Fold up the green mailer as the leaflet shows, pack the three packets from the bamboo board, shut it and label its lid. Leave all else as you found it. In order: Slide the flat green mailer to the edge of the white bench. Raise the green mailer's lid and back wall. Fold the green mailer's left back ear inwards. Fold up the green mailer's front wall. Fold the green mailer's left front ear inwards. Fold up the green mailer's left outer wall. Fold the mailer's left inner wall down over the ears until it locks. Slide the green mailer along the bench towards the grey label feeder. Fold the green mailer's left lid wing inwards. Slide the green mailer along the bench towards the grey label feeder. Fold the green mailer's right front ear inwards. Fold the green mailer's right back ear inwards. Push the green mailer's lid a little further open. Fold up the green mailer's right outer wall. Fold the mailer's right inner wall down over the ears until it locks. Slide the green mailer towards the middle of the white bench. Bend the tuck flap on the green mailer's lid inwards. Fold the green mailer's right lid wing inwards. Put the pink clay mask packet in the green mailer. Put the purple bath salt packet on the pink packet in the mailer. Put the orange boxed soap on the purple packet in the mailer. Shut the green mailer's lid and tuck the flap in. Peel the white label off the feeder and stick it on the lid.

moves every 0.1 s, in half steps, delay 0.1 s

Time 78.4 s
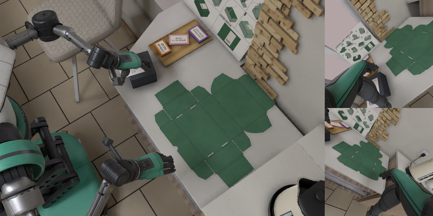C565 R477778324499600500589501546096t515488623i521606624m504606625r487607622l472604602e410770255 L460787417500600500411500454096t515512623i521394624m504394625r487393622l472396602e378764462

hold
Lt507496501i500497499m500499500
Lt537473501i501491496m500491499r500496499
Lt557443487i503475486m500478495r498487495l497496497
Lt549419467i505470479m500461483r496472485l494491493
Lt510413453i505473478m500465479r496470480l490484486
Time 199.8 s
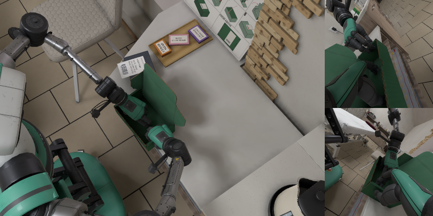C565 R478816362487598518443478579009t516540622i524563625m507564625r490542558l478541552e477731270 L460826390515598516421502562071t513494624i521405624m506411625r490460565l479461558e372750448

R515500508502496502500t501500500i501500500m500500499
R517506510502496500500t500499500i501501500m500501500
R515512510500496500500t499498500i500501500m500502500 Ll500500501
R511518507500496500500t499498500i499501500
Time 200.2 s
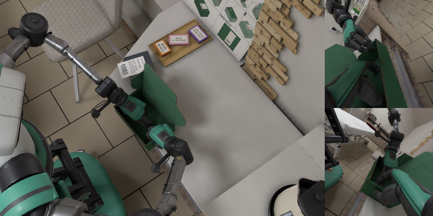C565 R479816363486597518442477578012t517539622i525566626m507566625r490542557l478541552e478732272 L460826390515598517421501562071t512494624i521405624m506411625r490460565l479461558e372750447

R506522503t499497499i499501499m500502499
R504524502t499497500i499501499
R504524500i500500499m500501499
R504518500t499497503m499500501r500498509l501498507
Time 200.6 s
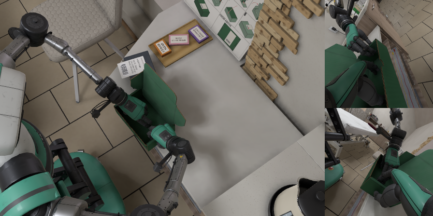C565 R480820364486597517440478577019t516536622i524570625m507570625r490542557l478541552e478734274 L460826390515598516421501562071t513494624i521405624m506411625r490460565l478461559e372750447

Ri499500500m499501500
Rt500500501i499500500
R502514500t500504500l500500502
Rt500505500i500499500
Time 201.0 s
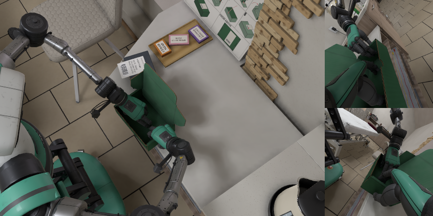C565 R480820364487597518440477577025t515533625i524572626m506572625r490540563l479539559e478735274 L460826390515598517421501562071t512494624i521405624m506411625r490460565l478461559e372750447

Ri500499500m500500501
Rt500504500m500500501
Rt500504500m500499500
Rt500504500m500499499
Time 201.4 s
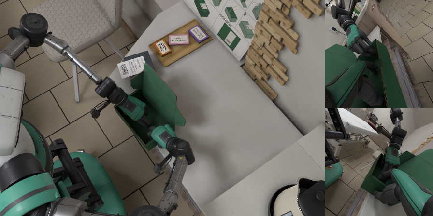C565 R480820364487597519440477577020t515538625i524573626m506573626r490540563l478539559e478735274 L460826390515598517421501562071t512494624i521405624m506411625r490460565l478461559e372750447

Rt500500499m500498499
Rt501511495i499492498m500492498r500500501l501500499
Rt503523489i499486497m500486496r500501499l501500497
Rt504530485i498482495m499483494r500500497
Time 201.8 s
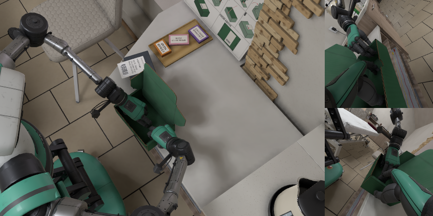C565 R480820364487597519440477577018t515540624i524572625m506572625r490540563l479539559e478735274 L460826390515598517421501562071t512494624i521405624m506411625r490460565l478461559e372750447

Ri498484496r500501497l501500497
R502510500m499486495
R502504500r500501497l500500498
R502496500l500500498
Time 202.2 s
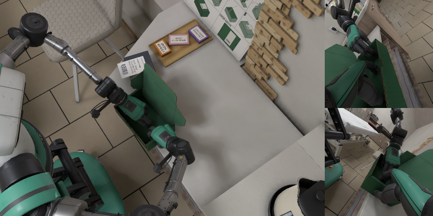C565 R480821364487597518440478577015t515541624i523570625m506570625r490542560l479539555e478735274 L460826390515598516421501562071t512494624i521405624m506411625r490460565l478461559e372750447

R502490500
R502488502r499501498l500501498
hold
hold
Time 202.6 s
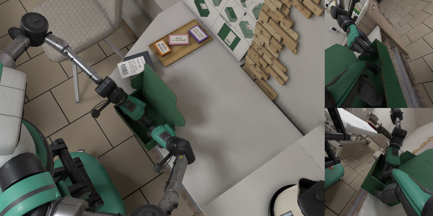C565 R480820364486598517440478577014t515541624i523570625m506570625r490542558l479540553e478734274 L460826390515598516421502562071t512494624i522405624m506411625r490460565l478461559e372750448

Rr500500499l500501499
hold
hold
hold
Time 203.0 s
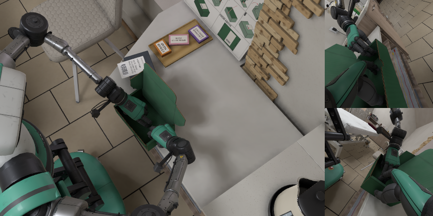C565 R480820364486598517440478577014t515541624i523570625m506570625r490543556l478541552e478734274 L460825390515598516422502562071t513495624i522405624m506411625r490460565l478461559e372750448

R499500506t502515494i499493498m500493498
R493506511t499500500i500501500m500500501
R491506513t500499500m500501500
R491506511i500503500m500503500
R493510509t500502498i500503500m500503499
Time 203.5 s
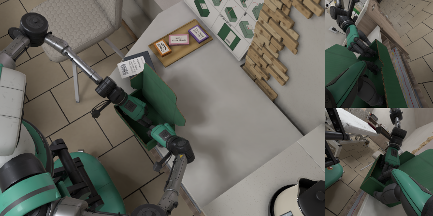C565 R480820365486597518440477577020t515535625i523570625m506570626r490543556l478541552e478735275 L460826390515598516421502562071t512495624i521406624m506411625r490460565l478461559e372750448

R493512507t500503498i500503500m500503500 Ll501500499
Rt499494498i500508500m500508500r500500503l500500502
R496508504t500507498i500499500m500499500r500498510l501498508
R498504500t501521494i499490499m500490498r500498507l501498506
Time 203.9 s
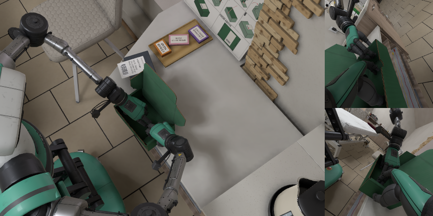C565 R479820366486597518440477577031t515529625i523575625m506575625r490543557l478541552e478735276 L460826390515598516421502562071t512495624i521406624m506411625r490460565l479461558e372750448

R502500498t503533489i499482497m500482495r500499501l501500501
R502496498t504536485i499484496m500484495
R502492500t504533485i499490497m499491497 Lt503500500
R502488500m499492498r500500497l500500498 Lt503499500i502502501
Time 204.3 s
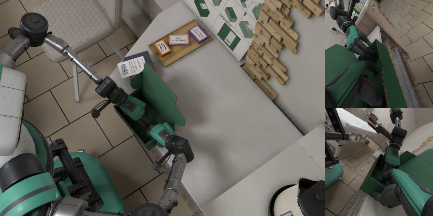C565 R479820365486597517440478577016t515535624i523566624m506566623r490541562l479540556e478735275 L460826390515598516422502562072t512496624i521406624m506411625r490460565l479461558e372750448

R502486500t504531486l500500498 Lt503498500
R500488498t504529487i499491498m500491497r500501497l500501498 Lr500500499
R502490498t503527487m500490496r500501497l500501498 Lt503498501
R502490498i499489497l500501498 Lt503499501
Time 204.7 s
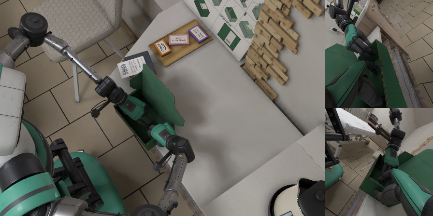C565 R480818365486597518440478577012t516540623i523567624m506566624r490541559l478540554e478734274 L460826390515598515422502562072t512496624i522406625m506411625r490460565l479461558e372750448

R502492500t502526488i499486496m500488495r500501498l500501498
R502494500 Lt504498501
Lt504494500i501505501m500502500r500500499l500500499
Rm499487495 Lt504491500i501506501m500503500r500500497l500500498
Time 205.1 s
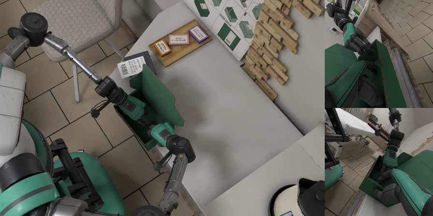C565 R480817364486597518440477577009t516542623i523566625m507566624r490542556l478542551e478733273 L460826390515598516422502562072t511496624i522405625m506411625r490460564l479461558e372750448

Lt504489500i501507501m500504500l500500497
Lt504492501m500502500r500500497
Lt504494501i501506501m500499500r500500497l500499498
Lt504496501i502505501r499499498
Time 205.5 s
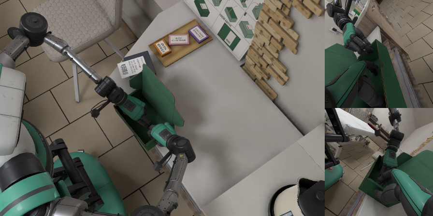C565 R480816364486597518440478577009t516542623i523566625m506566624r490542556l478542551e478733273 L460826390515598515422502562070t511495624i522405625m506415625r491460561l479461555e372750448

Lt504497501m500498500
R500498502t502520491i499489497m499490496 Lt504498500i502504501m500498500r500499501l500500501
R495498507497502492500t501507498i500496499m500496499 Lr500500503l500501502
R491500509494502485500t500499500i500501500m500501500 Lt504496500
R493500509497502488500i500502500m500502500
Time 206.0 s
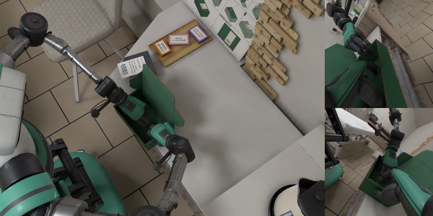C565 R480816364488598517440479578010t515540624i523565625m506565624r490542556l478542551e478732273 L460826390515598515422503562072t512496624i522406625m506412625r490459561l478460555e372750448

R495502507497500494500t500503499i500501500m500501500 Lt503497501
R497506506495500491500t500504499i500501500m500501500 Ll501500501
R493508509492500483500t501502498i500503500m500503500e502484514 Lt503498501r500500501
R491510511490502479500t500490499i500511501m500511501r500500503l501498502e499480512
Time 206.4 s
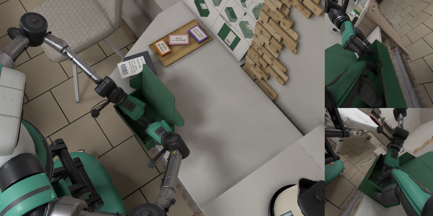C565 R479816365496599514439487578018t515535625i523568625m506567624r490542556l478542551e478728274 L460826390515598515422503562072t512496624i522406625m506412625r490459562l478461556e372750448

R491512511490500479500t500484499i500515501m500515501r500499504l500499503e500478520 Lt504494501i501504501m500501500
R495516509490500479500t500484499i500514500m500511501r500497504l501498505e501478524 Lt504492501i501505501m500502500r500500498l500499498
R498520502490500479500t500487498i501509499m500502500r500499505l500499504e501480524 Lt504491501i501506501m500503500r500500497
R500518502490500479500t500497500e499476530 Lt504491500l501499498
